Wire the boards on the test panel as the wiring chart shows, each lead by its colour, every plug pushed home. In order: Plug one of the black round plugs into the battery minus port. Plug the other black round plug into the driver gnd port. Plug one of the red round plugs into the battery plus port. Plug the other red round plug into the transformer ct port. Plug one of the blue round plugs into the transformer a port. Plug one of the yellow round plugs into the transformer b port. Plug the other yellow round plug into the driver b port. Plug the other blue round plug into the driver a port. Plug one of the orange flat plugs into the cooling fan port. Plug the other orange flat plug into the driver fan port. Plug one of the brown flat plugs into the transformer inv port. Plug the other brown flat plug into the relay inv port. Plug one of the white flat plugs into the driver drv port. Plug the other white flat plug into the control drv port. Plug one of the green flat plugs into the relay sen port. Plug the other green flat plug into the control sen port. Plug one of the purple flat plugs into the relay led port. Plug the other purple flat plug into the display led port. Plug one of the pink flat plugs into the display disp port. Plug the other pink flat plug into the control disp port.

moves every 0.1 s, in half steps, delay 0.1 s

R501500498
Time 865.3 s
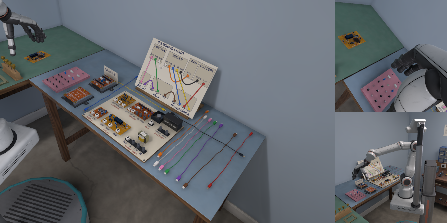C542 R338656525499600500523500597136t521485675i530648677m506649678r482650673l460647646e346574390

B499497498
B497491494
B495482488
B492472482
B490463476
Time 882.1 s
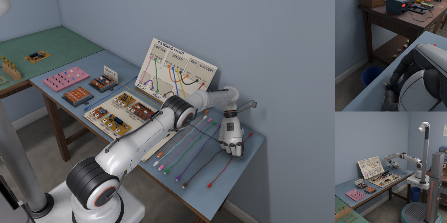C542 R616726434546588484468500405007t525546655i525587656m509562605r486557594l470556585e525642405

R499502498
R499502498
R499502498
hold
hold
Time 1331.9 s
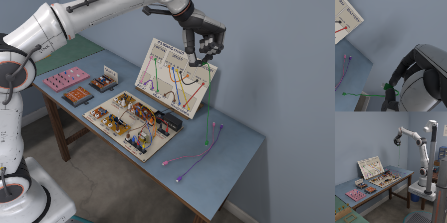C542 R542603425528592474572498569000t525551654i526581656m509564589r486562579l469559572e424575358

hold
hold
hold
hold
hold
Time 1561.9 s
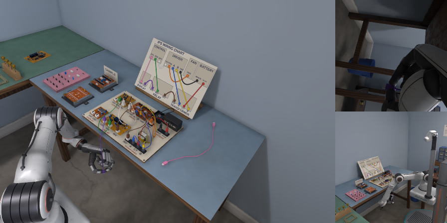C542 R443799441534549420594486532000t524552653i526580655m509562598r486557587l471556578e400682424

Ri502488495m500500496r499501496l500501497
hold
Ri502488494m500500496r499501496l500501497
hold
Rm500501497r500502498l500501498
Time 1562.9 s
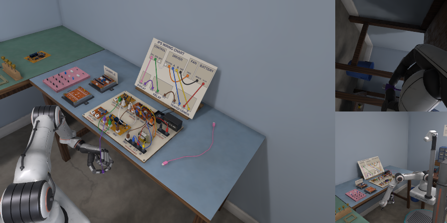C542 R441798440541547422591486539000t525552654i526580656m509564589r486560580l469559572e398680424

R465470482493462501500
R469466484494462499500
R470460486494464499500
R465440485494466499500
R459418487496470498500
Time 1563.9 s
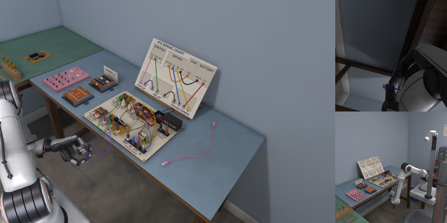C542 R425761437582540459548490587000t524552654i526580656m509564589r485561580l469559572e377640404

R483392504496480495500
R488388507499490498500
R490388510501498502500
R494392512501500504500
R495388517
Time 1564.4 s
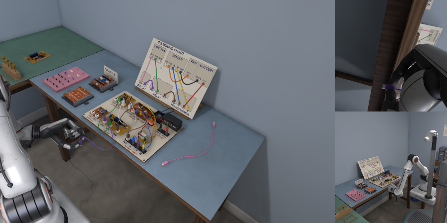C542 R421732440587541471536490593000t524552654i526580656m509564589r485561580l469559572e382616386

R502392522501502502500
R507394531504504505500
R521400548507510512500
R532416564509518518500
R543438581512522521500
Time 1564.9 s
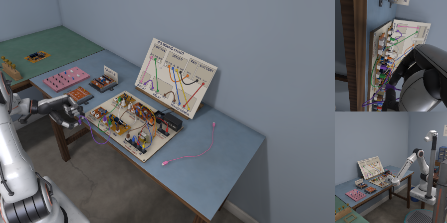C542 R423705449581549469541490591000t524552654i526580656m509564589r485561580l469559572e395603371

R546464589513520523500
R548506587513518523500
R542542577514516520500
R531564554510512512500
R519566533507504505500
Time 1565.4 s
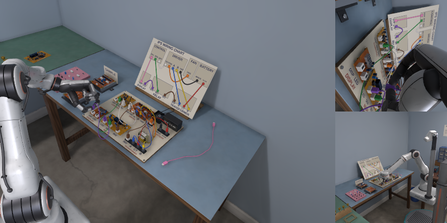C542 R433705471562568461559492580000t524552654i526580656m509564589r485561580l469559572e402606380

R507542512504498502500
R503514500
hold
hold
R497506500498502494500
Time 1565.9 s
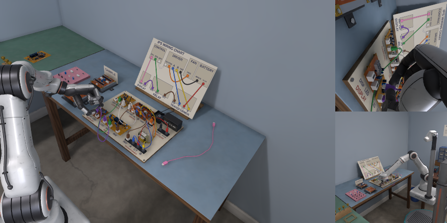C542 R435712474561569462560491580000t524552654i526580656m509564589r485561580l469559572e402610386

R496512501496506488500
R496516501494506487500
R497514500494504487500
R497510500497502493500
R499508498497502497500
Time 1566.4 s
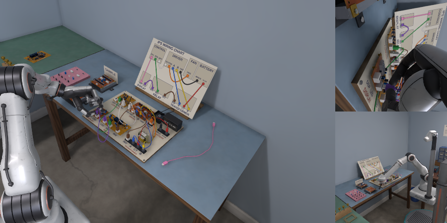C542 R434715474566561457562489578000t524552654i526580656m509564589r485561580l469559572e399615392

R500504497
hold
Rt503512495
hold
hold
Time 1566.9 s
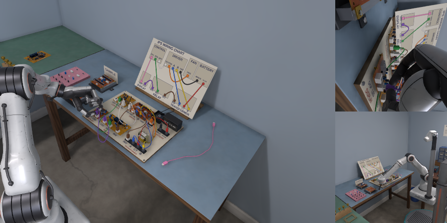C542 R434716474566561456562488578000t524552654i526580656m509564589r485561580l469559572e398617394

R503500497
R503498497
R505498496502502499500
hold
R502500496502504499500
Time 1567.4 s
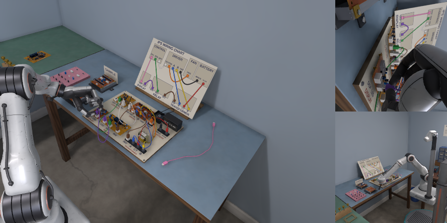C542 R434716474566561456563488577000t524552654i526580656m509564589r485561580l469559572e398617394

R502502496
R502504499
R500504497
R500502497
hold
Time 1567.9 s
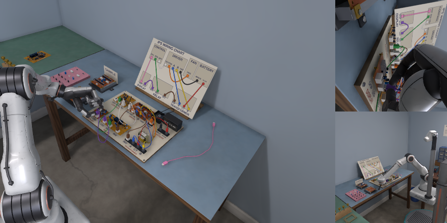C542 R434716474566561455564487576000t524552654i526580656m509564589r485561580l469559572e398617394

hold
hold
hold
hold
hold
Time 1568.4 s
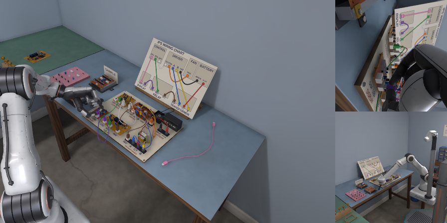C542 R434716474566561455564487576000t524552654i526580656m509564589r485561580l469559572e398617394

hold
hold
hold
hold
hold
Rt503513494i502489494
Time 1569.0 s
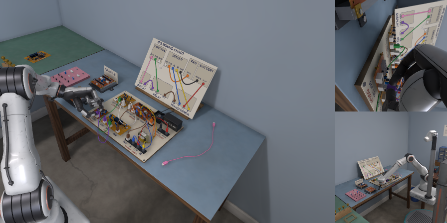C542 R434716474566561455564487576000t524552654i526580656m509564589r485561580l469559572e398617394

hold
hold
hold
hold
hold
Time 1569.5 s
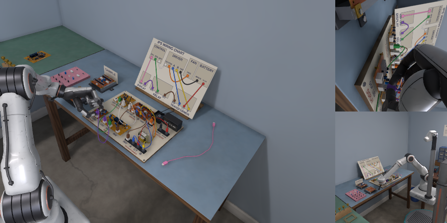C542 R434716474566561455564487576000t524552654i526580656m509564589r485561580l469559572e398617394

hold
R499498498498500494500t504515493i503487493
R497498500494500489500t504518491i503484491
R496500501490500488500t503519491i503483491
R497500500487500487500i504482490
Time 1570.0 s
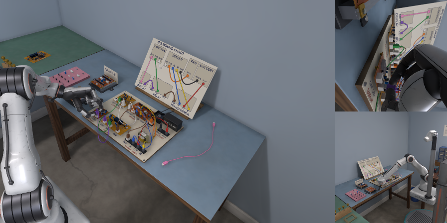C542 R434716474568556453563486576000t525552654i526580656m509564589r485561580l469559572e396620397

R498500501487502487500
R498502501490504488500
R497504500494504492500
R499504498497504497500
R500502497499500498500
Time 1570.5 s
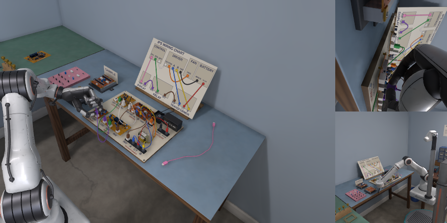C542 R434716474572546447564487576000t524552654i526580656m509564589r485561580l469559572e394625401

R500502497500494500500
R500502497500494500500
hold
R500502497
hold
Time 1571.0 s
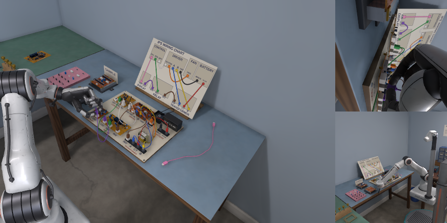C542 R434716474573545449562487577000t524552654i526580656m509564589r485561580l469559572e394625401

Rt505522489i504479488
R502502496500504500500t506525487i505477486
R502502496500508500500t506525486i505476485
R503504497500512500500
R503504497499512498500
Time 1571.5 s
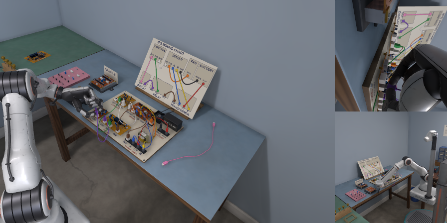C542 R434716474571545446565487575000t524553654i526580656m509564589r485561580l469559572e394626402

hold
R502506496500498500500
R501506494498488501500
R501506494498482501500
R501508494500484500500
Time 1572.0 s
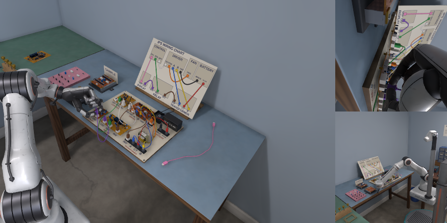C542 R434716474572545447564487576000t524553654i526580656m509564589r485561580l469559572e394626402

R501508494502488499500
R502506496500500497500
R503506497499508498500
hold
R502506496500504500500
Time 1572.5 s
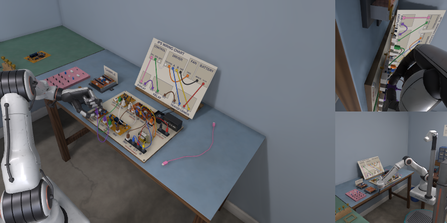C542 R434717474574545450561486578000t523553654i526580656m509564589r485561580l469559572e394625401

hold
hold
R502508496497502500500
R503510497497504500500
R503512497498506501500
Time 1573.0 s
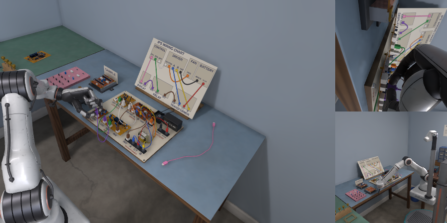C542 R434717474573545448563486577000t523553654i526580656m509564589r485561580l469559572e394625401

R502512496
R502514496497498500500
R501510494497494500500
R501510494
R502510496499498498500
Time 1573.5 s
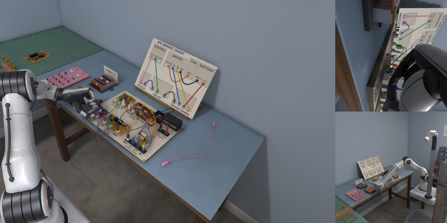C542 R434718474573545448563487577000t522553653i526580656m509564589r485561580l469559572e394626402

Rt505525487
hold
hold
R502506496t503513494i502487493
R502502496t501500500i500499500
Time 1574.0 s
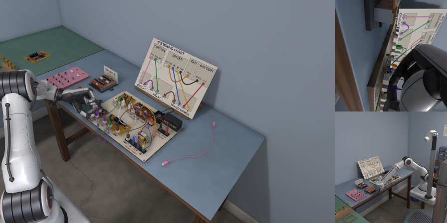C542 R434718474573545449562487577000t522553654i526581656m509564589r485561580l469559572e394626402

Rt501499500i500501500
Rt501498500i500501500
Rt501498500i500501500
R500500497t501497500i500502500
R493490503t501495500i499505499m500499506r500497504l501498504
R482482509t501496500m500498510r501495505
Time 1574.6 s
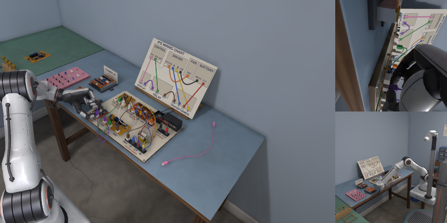C542 R434718474573545448562487577003t523549654i525584657m509564590r485561580l469559572e394626402

R477472513503500500500t501498501m500498511r500498508l501497508
R479462512t501500501i500500501m499500508r500499505l500499505
R479450515m500499504r500500504l500499503
R477446513m500500503r500500503l501500502
R485464507m500500503r500500503l501500502
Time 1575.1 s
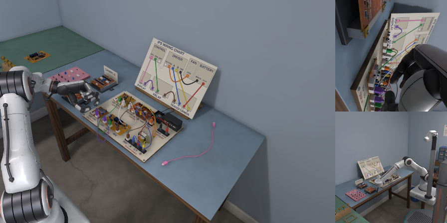C542 R428708478573545449562487577006t524546655i525588657m509561603r486557589l469556580e392625401

Rr500500503l501500502
Rr500500503l500500503
hold
R502492499t501499500i500501499r500500502
R502458496497500505500
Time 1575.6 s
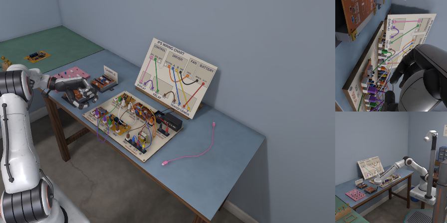C542 R426705479573545449562487577007t524546655i525588657m509561605r486557593l469556584e392625400

R502422493494502512500t500499500
R509408485489504522500
R515414477481506528500
R526422469478504530500
R534430462478502533500
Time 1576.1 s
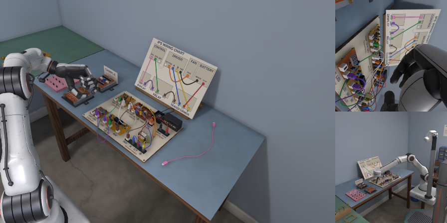C542 R428686475563551442565506576008t524546655i525588656m509561605r486557594l469556584e397616393

R542446456478502530500
R552458453477502529500
R556476452476502527500
R559488452474502529500
R562496452476502530500
